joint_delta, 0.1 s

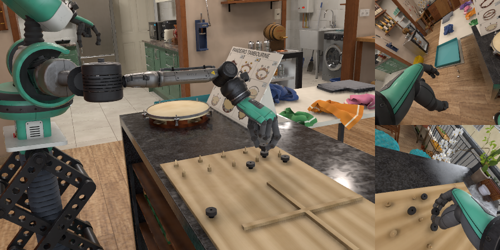R joints 107 78 -106 78 60 -67 66, 520 -616 74, 1 0 -100, 53 -85 0, 17, tips 15 31 124, 23 63 125, 6 63 125, -10 40 60, -21 40 55. L joints 129 99 -70 130 92 -107 44, 307 382 319, 3 -1 -100, -96 -29 -3, 75, tips 15 -2 124, 24 -92 125, 7 -92 125, -10 -40 66, -21 -39 60. Torso joints 279. Base. Camera -96 -1372 444, 43 85 -30, 88 -47 -6

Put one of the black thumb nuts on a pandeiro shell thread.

R522528530570514486424485t501510497i499495499m500494498r500500497l500500498 L500500500500500501500499t500500500i500501500r500500500l500500500 B500500500
